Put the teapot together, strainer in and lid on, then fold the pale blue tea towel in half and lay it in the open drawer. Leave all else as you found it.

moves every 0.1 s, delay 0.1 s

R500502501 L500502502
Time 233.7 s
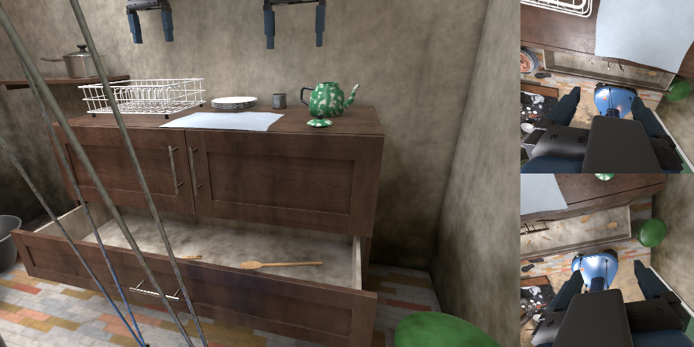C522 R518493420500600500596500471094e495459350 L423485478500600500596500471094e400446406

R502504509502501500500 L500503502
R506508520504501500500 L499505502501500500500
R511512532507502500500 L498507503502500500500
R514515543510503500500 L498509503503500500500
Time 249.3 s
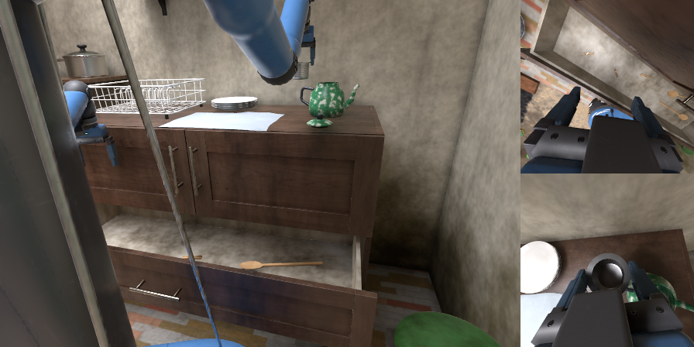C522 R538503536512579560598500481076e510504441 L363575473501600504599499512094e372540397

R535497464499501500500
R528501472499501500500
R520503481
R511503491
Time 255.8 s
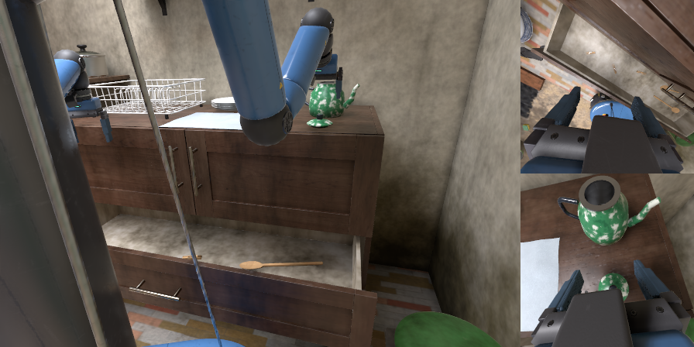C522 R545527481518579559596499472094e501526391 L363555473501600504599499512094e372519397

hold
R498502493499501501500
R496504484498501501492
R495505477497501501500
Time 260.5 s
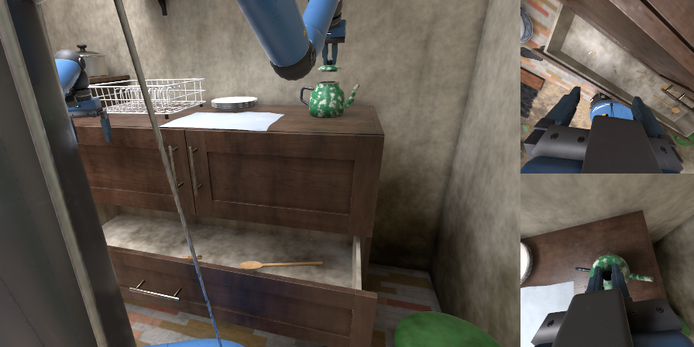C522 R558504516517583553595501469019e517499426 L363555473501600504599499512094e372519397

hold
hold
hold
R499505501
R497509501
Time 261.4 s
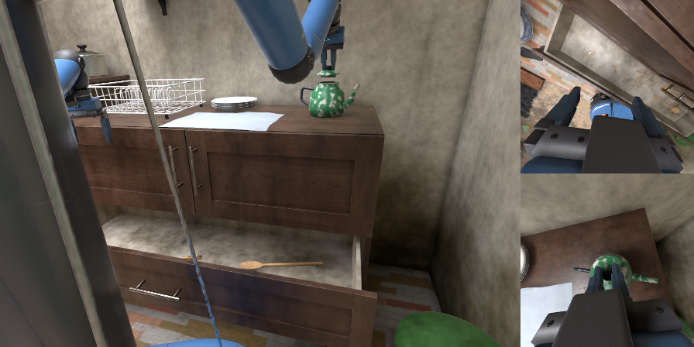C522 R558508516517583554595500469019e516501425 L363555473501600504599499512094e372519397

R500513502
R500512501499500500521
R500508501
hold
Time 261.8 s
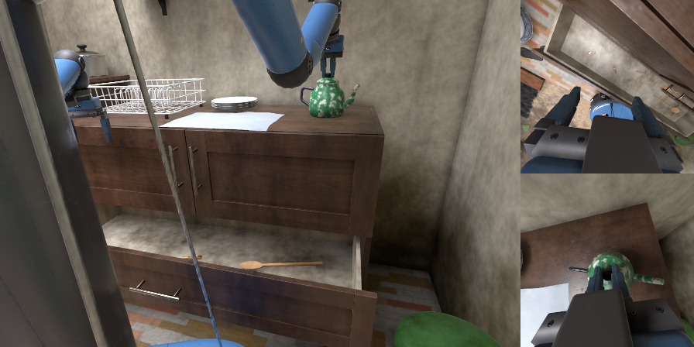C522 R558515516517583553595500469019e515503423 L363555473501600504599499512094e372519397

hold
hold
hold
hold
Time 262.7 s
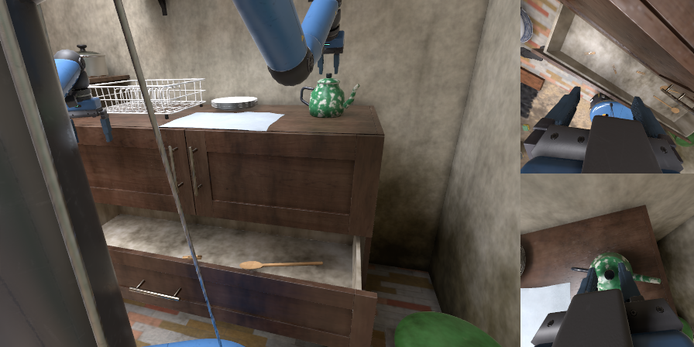C522 R557510516517583553595500469040e516501425 L364555473501600505599499512094e373519396

R472493506495500500500 L552490510511506499500
R461499509495500501510 L554490510512506499500
R453504511495500501500 L553490510512507499500
R449509511495500501509 L552490510512507499500
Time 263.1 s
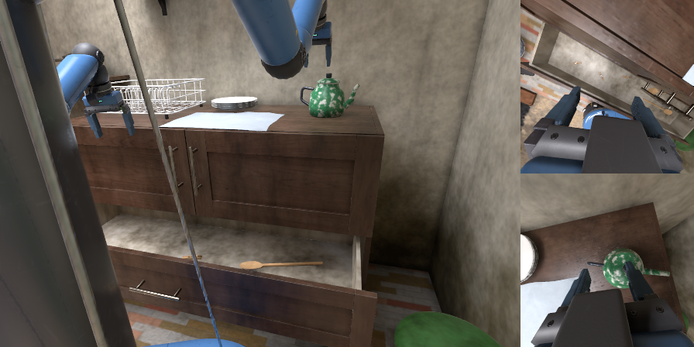C522 R546505518516586548595499469069e511498430 L385550476503598520600497502094e380522391

R448514511496500501500 L552491511512506499500
R449519511496500501509 L552491511512506499500
R451523511495500502500 L552491511512507499500
R452525511495500502507 L551492511512507499500
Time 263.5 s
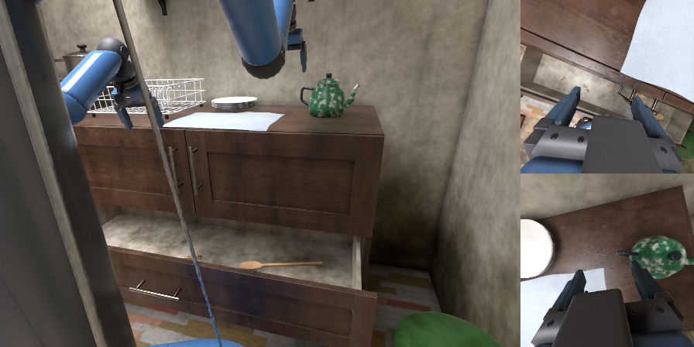C522 R523511523515590542595498469087e500498433 L409545479507592537600496492094e387523388

R452526511496500502500 L550492511512506499500
R452527510496500502500 L550492511511506499500
R452527510496500502500 L549492511511506499500
R453526511496500502500 L549492511511506499500
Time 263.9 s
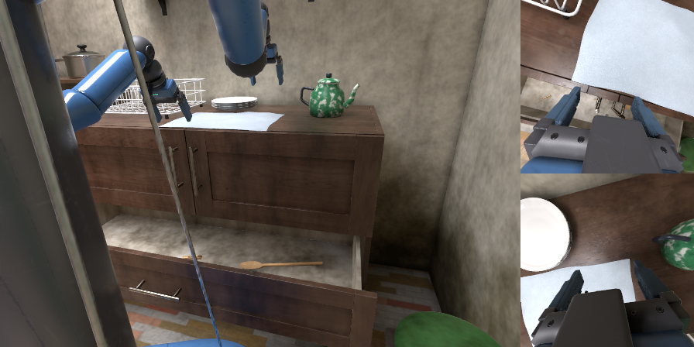C522 R502522528512593535595499469094e490497435 L431540482513584552598497481094e394523386

R454526511496500502500 L548493510511506499500
R456525511497499502500 L545493510510506499500
R464520509497499501500 L536495508508505499500
R475515507498500501500 L525497506506503500500
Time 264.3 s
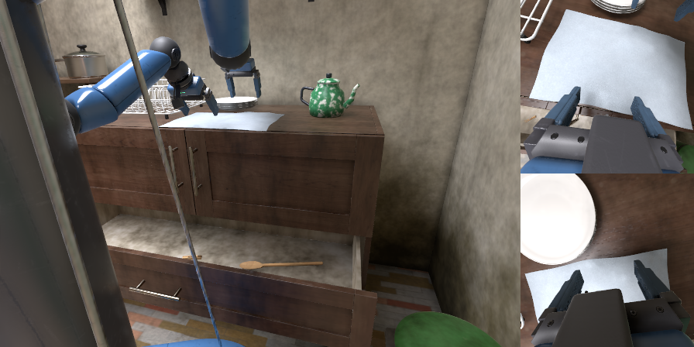C522 R482532533510595530595500469094e481492439 L453536486519575564596499472094e401521387

R487509505 L513499504
hold
hold
hold
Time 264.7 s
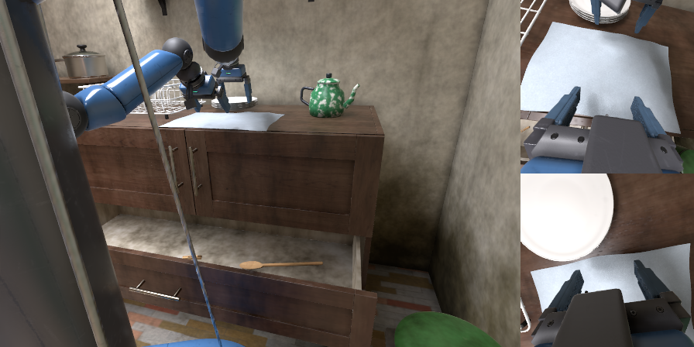C522 R475536534509596528595500469094e478489441 L460535487521571567595500470094e404520387

hold
hold
R499503503
R499503504 L499502500
hold
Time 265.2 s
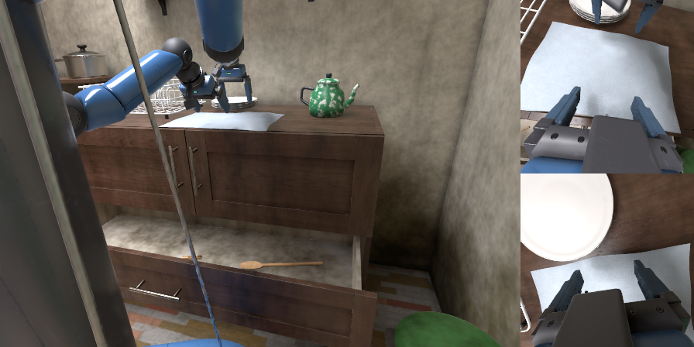C522 R475536534509596528595500469094e478489441 L460535487521571567595500470094e404520387

hold
hold
R497511503 L498510501
R494520503 L496519501
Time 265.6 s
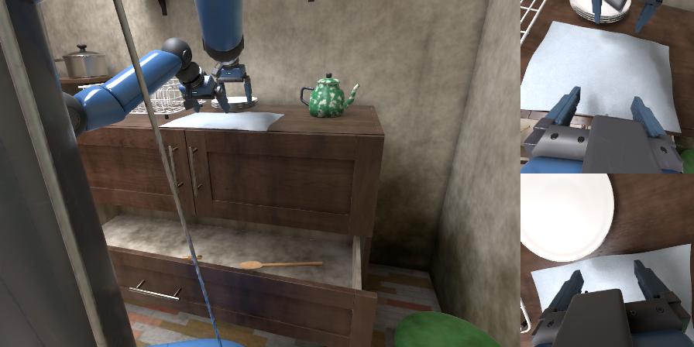C522 R475536535509596528595501469094e478488441 L459535487521571567595500470094e403520387

R493523503500499500500 L496522501
R495522504 L497521502
R497519504 L498519501
R498515504500500500460 L499515501501500500460
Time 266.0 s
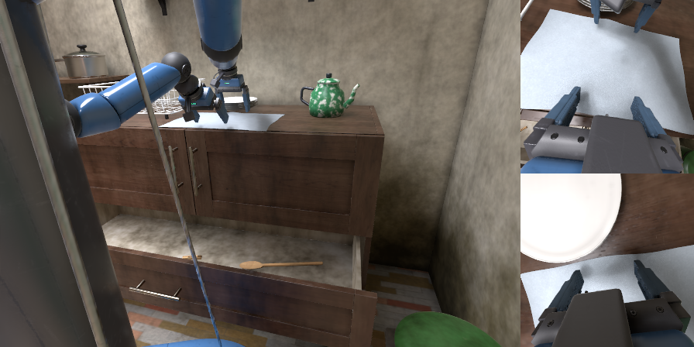C522 R473545535509596528595500470094e477488441 L458544487521571567595500470094e402522385

R499510504500500500460 L500508501501500500460
R499506503500500500460 L500507500499500500490
R499507503 L500507501499500500490
L499507502499500500490
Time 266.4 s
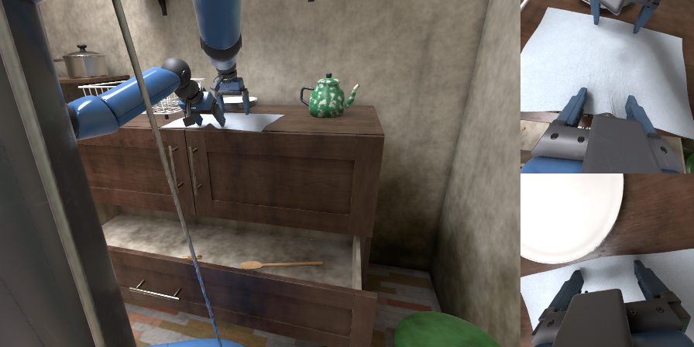C522 R473547535509595529595500470094e476488441 L458546487522570568595500470065e401522384

L500507502499500500490
L500507501499500500490
R499507504499500500490 L500507501498500500490
R499507504499500500490 L500507502498500500490
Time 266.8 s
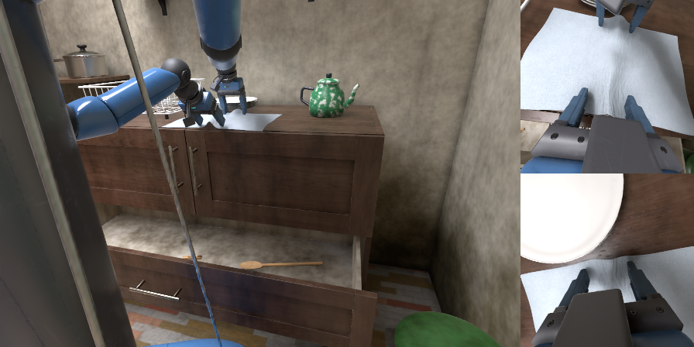C522 R472547535509595529595500470075e476488441 L458546487522570568595500470063e401522384

R500507504499500501490 L499507502499500501490
R500507504499500501490 L499507502499500500490
R500507504499500500490 L500507502499500500490
R499507504500500500490 L500507502498500500490
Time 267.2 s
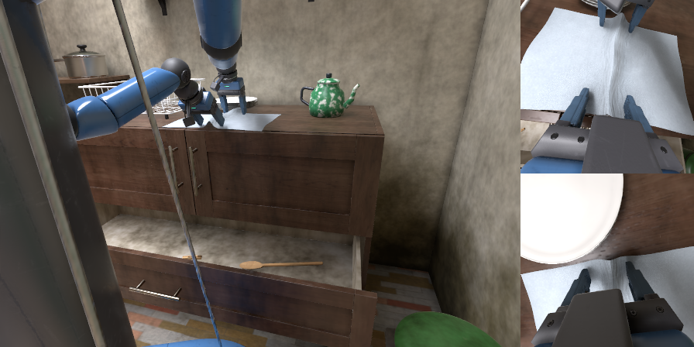C522 R473547535509596528595500470065e476487442 L457546487522570568595500470059e401522384

R499507504500500500490 L500507501498500500490
R499507504499500500490 L500507501499500501490
R499507504499500500490 L500507501499500500490
R500507503500500500490 L499507501499500500490
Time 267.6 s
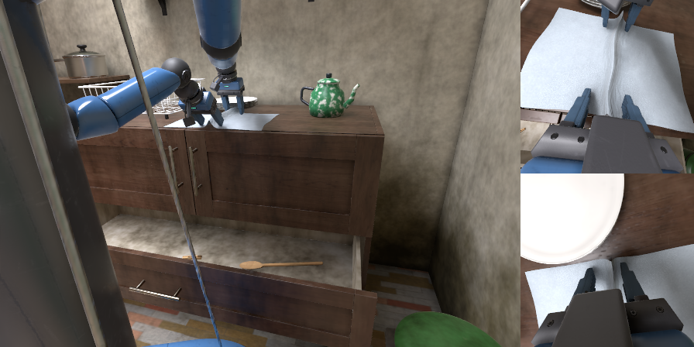C522 R472547535509596528595500470046e476487442 L458546487522570568595500470053e401522384

R500507503500500500490 L499507502498500500490
R500507503499500500490 L499507502498500501490
R499507504499500500490 L500507501499500501490
R499507504499500500490 L500507501499500500490
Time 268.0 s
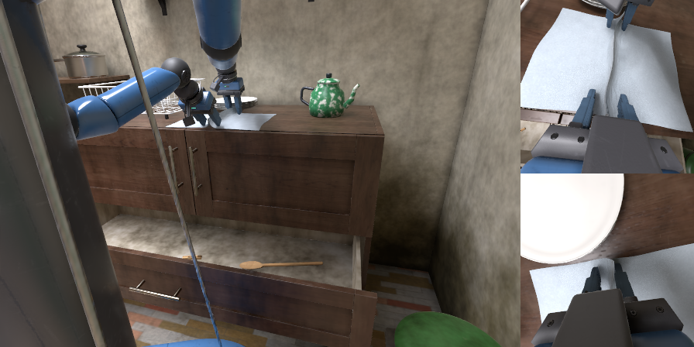C522 R472547535509595529595500470026e476488442 L457546487521570568595500470043e401522384

R500507504499500500490 L500507501499500500490
R500507503499500500491
R500507503500500500492
R499506504500500500495 L500507502498500500490
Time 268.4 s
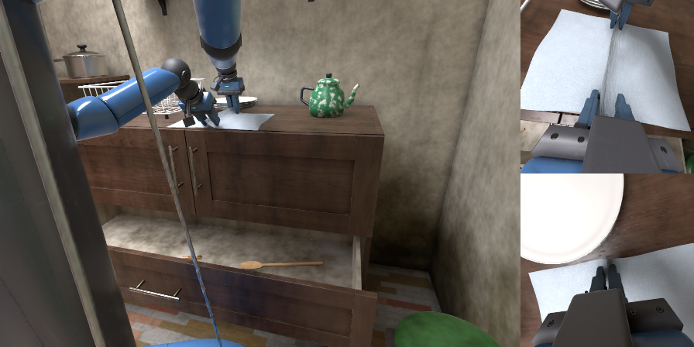C522 R473547535509595528595500470009e476487442 L458546487522570569595500470033e401522384

L500506502498500500490
R499505504 L500505501499500500490
L500505501499500500490
L500505501499500500490
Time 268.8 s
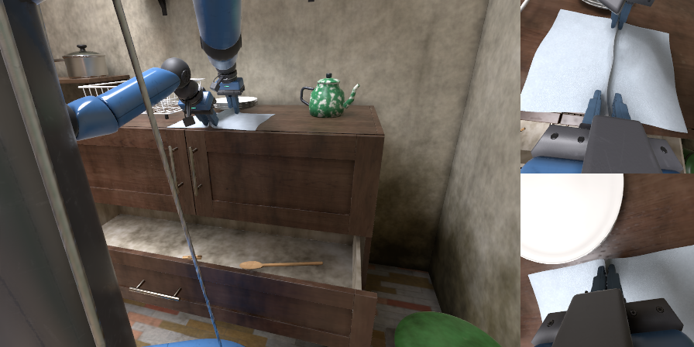C522 R473547535509595528595500470007e476488441 L457546487522570568595500470024e401522384

L500505501499500500490
L500505501499500500490
L500505502499500501493
L500505502499500501493
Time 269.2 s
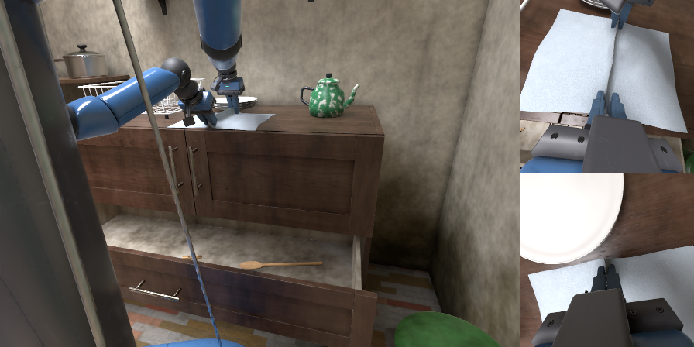C522 R473547535509595529595500470007e476488441 L457546487522570568595500470014e401522384

L500505501499500500500
hold
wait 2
R502493502500503504500 L498494501499502504500
R504480501501505507500 L495481500499505508500
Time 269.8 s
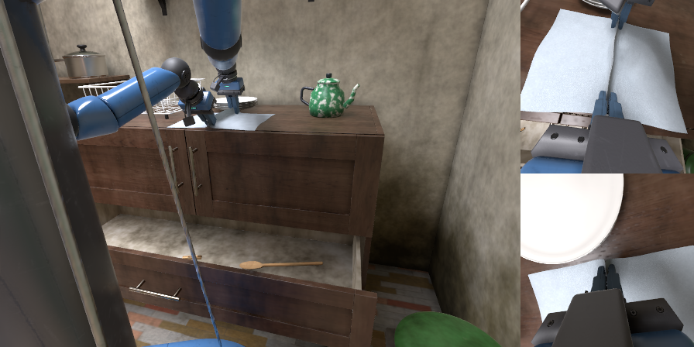C522 R473547535509595528595500470007e476488441 L457546487522570568595500470007e401522384

R507467499503508510500 L493467501499508511500
R507460495504511513500 L490460500500510514500
R505459491505512513500 L486459498501511515500
R502461489505512513500 L483461497501511515500
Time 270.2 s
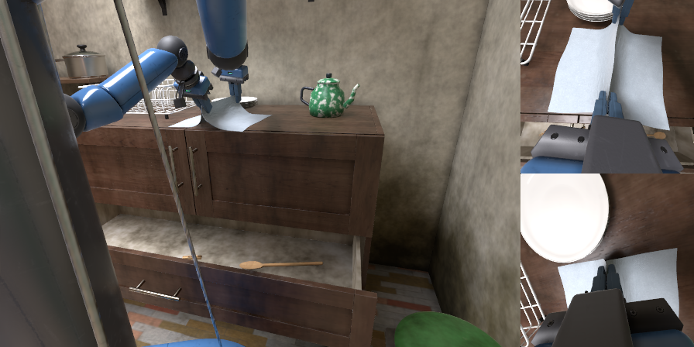C522 R475533533498595533590516459007e481494438 L454532486517573566590515459007e403520388

R498464486504512513500 L479464497501511515500
R496467483504513513500 L475467496502512515500
R492471480504514513500 L472471494503512514500
R489473477505514512500 L469473492503512513500
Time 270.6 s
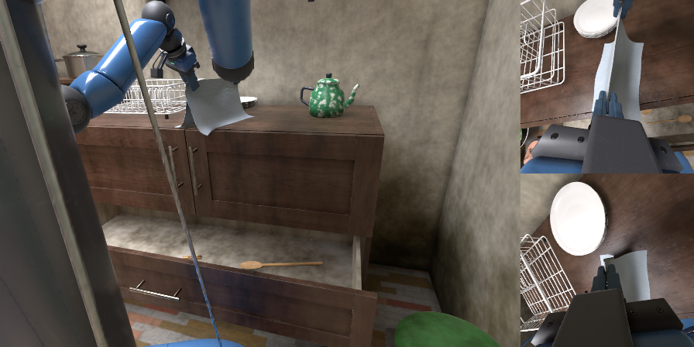C522 R475516526488590542576536445007e483500433 L445515485512574566576536445007e403518392

R484476473505514512500 L464477490503513513500
R480480470505514512500 L461480490504513513500
R477484467505514511500 L458484489504513512500
R474487463504515510500 L455487488504514511500
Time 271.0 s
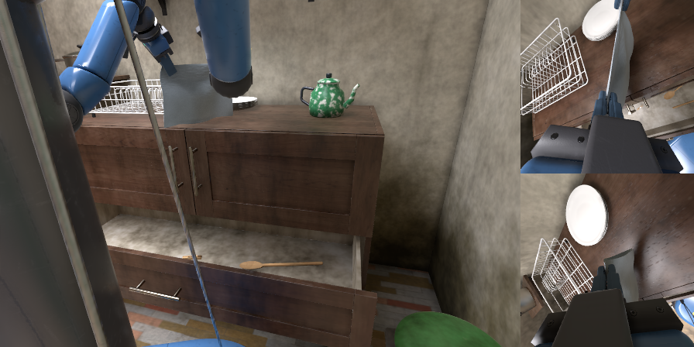C522 R468505514482583553555553435007e482509425 L430504480511572568555553435007e398519392

R471490461504515510500 L453491487505514510500
R468493460504514509500 L453494487505513509500
R466498460504514508500 L455498487503513508500
R466502461503513507500 L456502488502513508500
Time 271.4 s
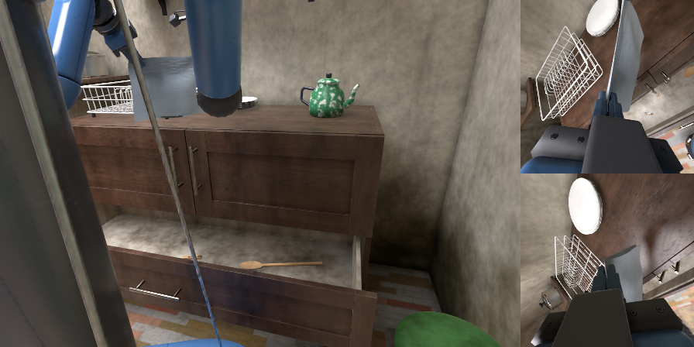C522 R455499497483576563532564430007e475517413 L409499475516569571532565431007e388523388

R465507462502512506500 L457507490502512507500
R465511463500512505500 L458512491501511506500
R464516465499512505500 L459516492499510506500
R464521467497511505500 L461521493497509506500
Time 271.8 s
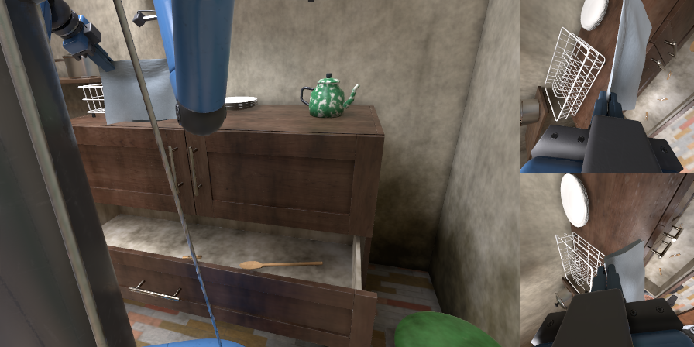C522 R439501480489572568512569429007e467523399 L390501470522568570512569429007e378526384

R464526470495510504500 L463526495495509506500
R465531472494510504500 L464531496494508506500
R465534474493510505500 L465535498492507507500
R466537477491509505500 L468537499491507507500
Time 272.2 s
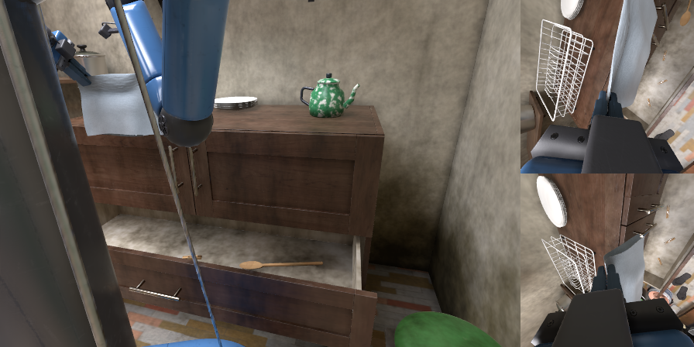C522 R425509468495575566497566425007e463525389 L375509468525573564497566425007e371526380

R467540480490508505500 L470539500491507508500
R469540482490508506500 L472540500491506508500
R476533487491506505500 L479534501492504507500
R483525492493504504500 L485525501494503506500
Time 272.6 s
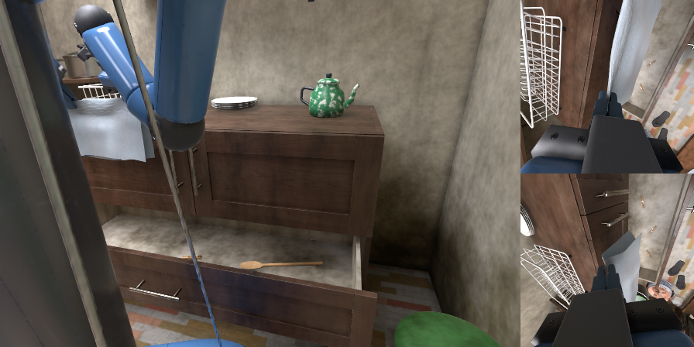C522 R408528457497583555479554418007e460525385 L359528468522584549480553418007e368526380

R492514496 L493513501
R498505499 L498505501499500501500
hold
hold
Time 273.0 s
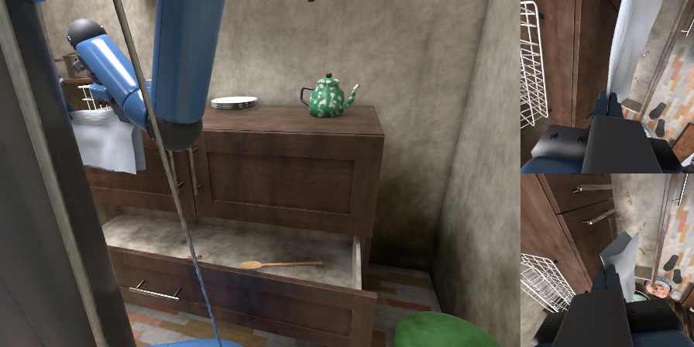C522 R403534455496586550474548416007e459525385 L355534468519588544475548416007e367526380

hold
hold
R500501501
hold
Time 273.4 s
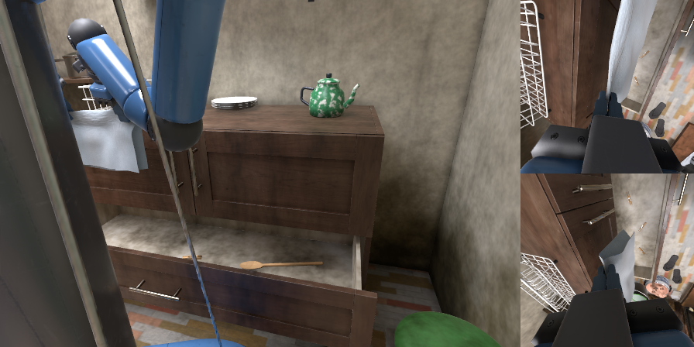C522 R403534455496586550475548416007e459525385 L355534468518588544475548416007e368526380

R499501500
hold
hold
hold
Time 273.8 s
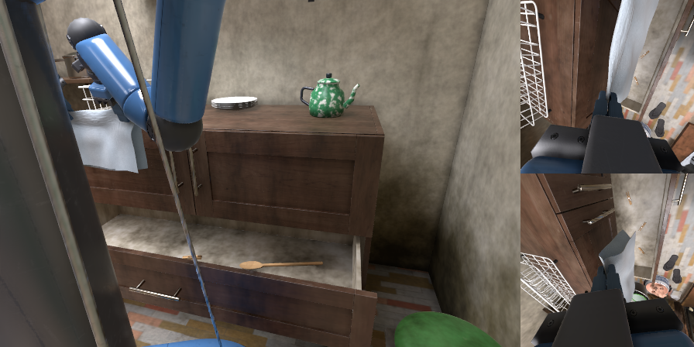C522 R403534455496586550475548416007e459525385 L355534468518588544475548416007e368526380

hold
R500503501 L500503502
R500506501e501507497 L500507502e501507497
R500511501e501512498 L500512501e501512497
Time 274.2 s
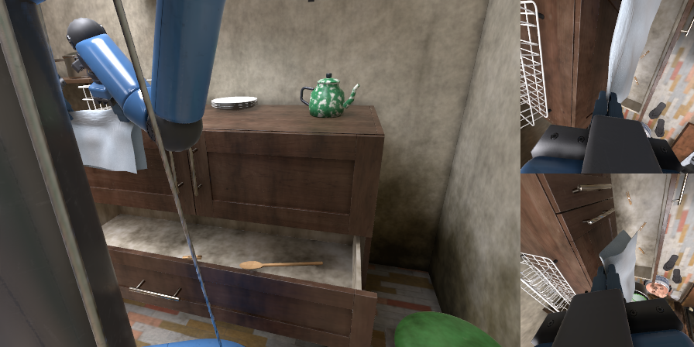C522 R403534455496586550475548416007e459525385 L355534468518588544475548416007e368526380

R500516502e501516498 L500516501e501517497
R500519502e501519497 L499519501e501520496
R500523501e502522497 L499523501e501522495
R499527501e503522496 L500527501e502523494
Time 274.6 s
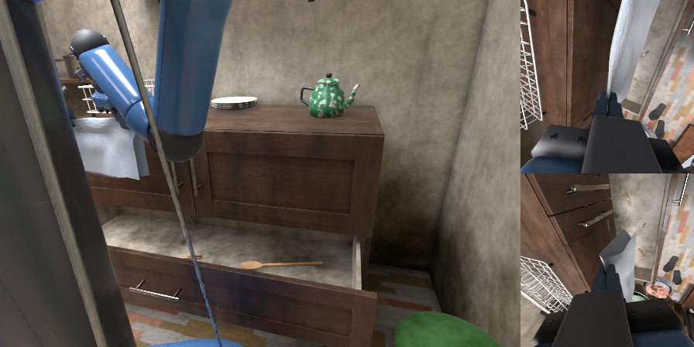C522 R403540455496586550475548416007e459532385 L355540468518588544475548416007e368532380

R499526501e503522496 L500526501e502522494
R500522501e502521497 L500523501e501521496
R500521500e501521497 L500521501e501521497
R500522500e501521497 L500521501e501522497
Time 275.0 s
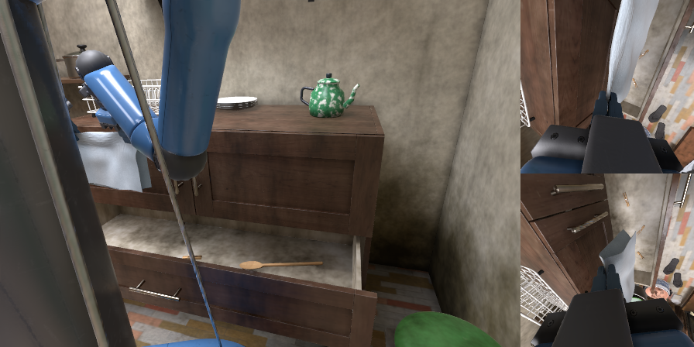C522 R403551455496586550475548416007e460541384 L355551468518588544475548416007e368542379

R500522501e501521497 L500522501e501522497
R500521501e501521498 L500521502e501521497
R500522501e501521497 L500522501e501521497
R499521501e501521498 L499521501e500521497
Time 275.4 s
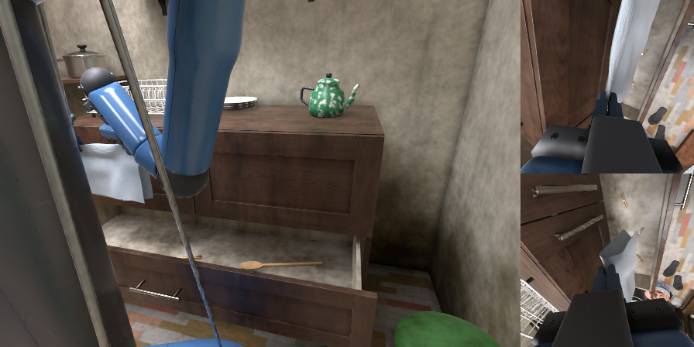C522 R403560455496586550475548416007e460550384 L356560468518588544475548416007e368551379

R500522501e501521498 L499522501e501521497
R500521501e501521498 L500521501e501521497
R500522501e501521498 L500522501e501521497
R499521501e500521498 L500521501e501521497
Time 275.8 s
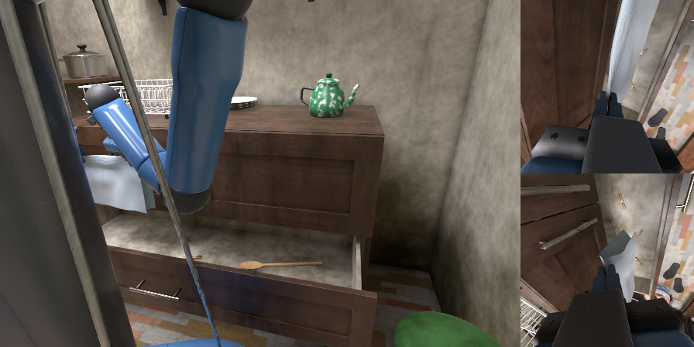C522 R403569455496586550475548416007e460559384 L356569468518588544475548416007e368560379

R500521501e501521498 L500522501e501521497
R500522501e501521497 L500522501e501521497
R500522501e501521497 L500522501e501521497
R500521500e501521498 L500521501e501521497
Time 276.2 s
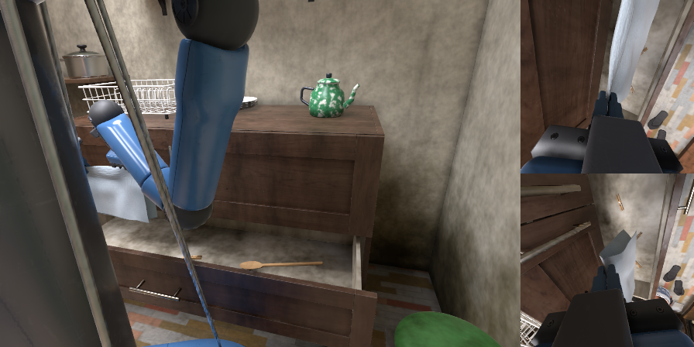C522 R403578455496586550475548416007e460568384 L356578468518588544475548416007e368569379

R500520500e500521498 L499521501e500521498
R499521501e500521498 L499521501e500521498
R499522501e501521498 L500522501e501521497
R500521501e501521498 L500521501e501521497
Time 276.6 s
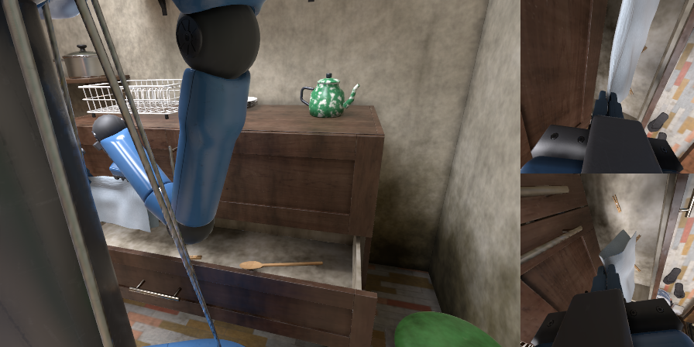C522 R403587455496586550475548416007e460577384 L355587468518588544475548416007e368578379

R500521501e501521498 L500521501e501521497
R500520501e500520499 L500520501e500521498
R500516501e499520500 L500517501e500520500
R500511501e499515500 L500511501e499515500
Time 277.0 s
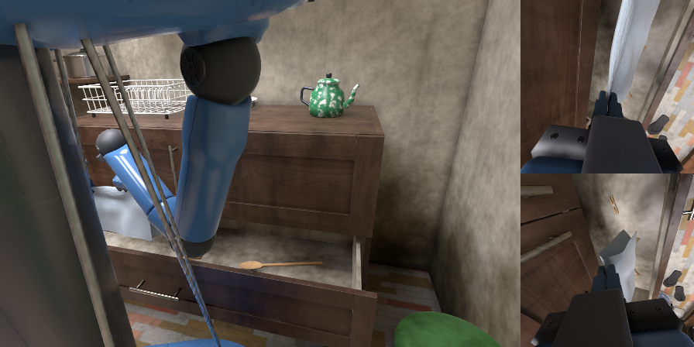C522 R403594455496586550475548416007e460586384 L356594468518588544475548416007e368587379

R500507501e500508499 L500507501e500508499
hold
R500502500
hold
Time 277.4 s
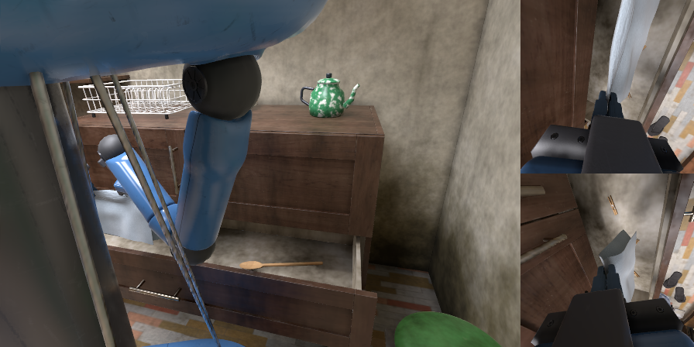C522 R403598455496586550475548416007e459590385 L356598468518588544475548416007e368591380

hold
hold
R499515496497500500500 L498513496497499501500
R498528491493500500500 L497526492494499502500
R497537488491500499500 L497536489493500502500
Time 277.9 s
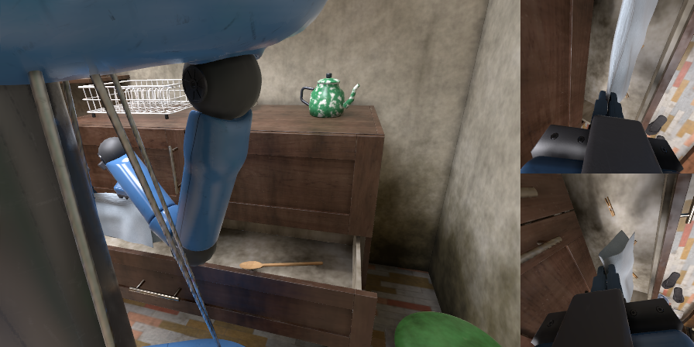C522 R403602453496588548475545414007e460590384 L355602466517589542475545414007e368591379

R497542486491501499500 L496541487492500502500
R496544484490502499500 L496544486491500503500
R496543486490502499500 L497544488492500503500
R499542496493501499500 L499543497494500502500
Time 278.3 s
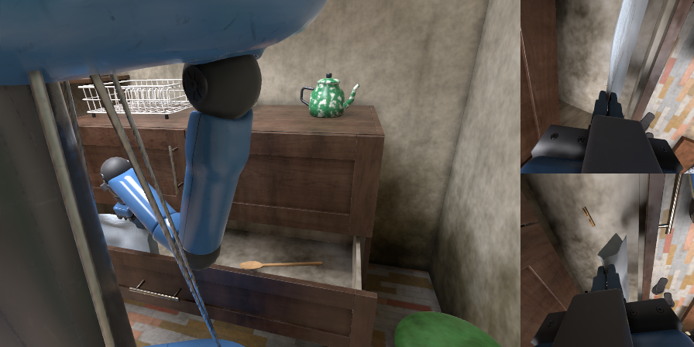C522 R401620447498594534473533409007e462591382 L353619461513594530473533409007e370593374

R502541507496501499500 L502541508496500501500
R505538519 L505537519
R506534527500500500500 L507534527
R507532530501499500500 L507532531502500500500
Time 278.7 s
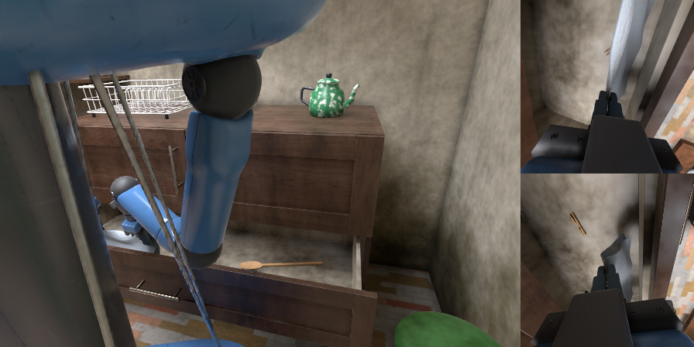C522 R403637451500596529472528408007e463591383 L355636465512596526473528408007e371593375

R507532530502499500500 L507533531
R507533530502500500500 L507533530502500500500
R507533530502500500500 L507533530502500500500
R507533529502500500500 L507534529502500500500
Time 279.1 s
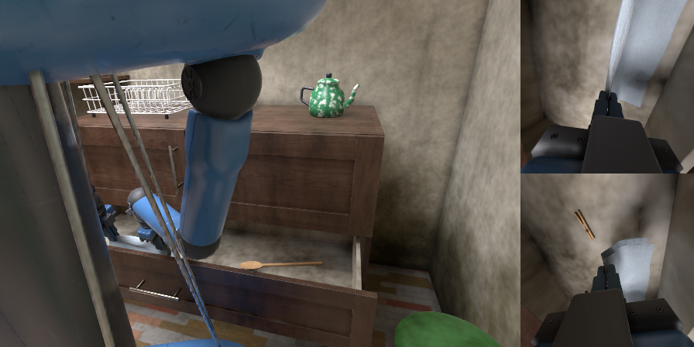C522 R407651464500595531473530409007e462590388 L359650478512595528473530409007e370589385

R506533528502500500500 L507533528502500499500
R506531526502500500500 L506530527502500499500
R505527523 L505527524502500500500
R503520518501500500500 L504521518502500500500
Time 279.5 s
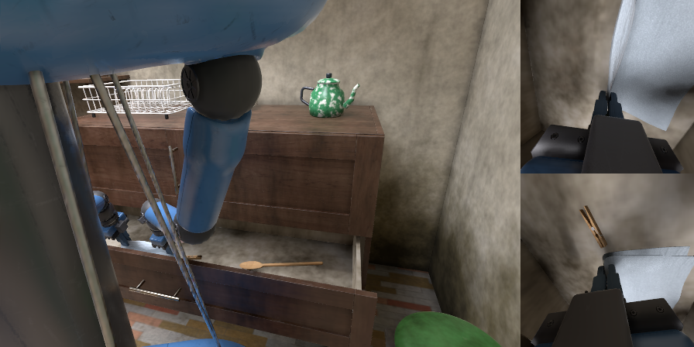C522 R410664475501594534473532409007e458586397 L362663489513595530473532409007e369582398

R502514512501500500522 L502515513501500500521
R501508506 L500510507
hold
R499503501
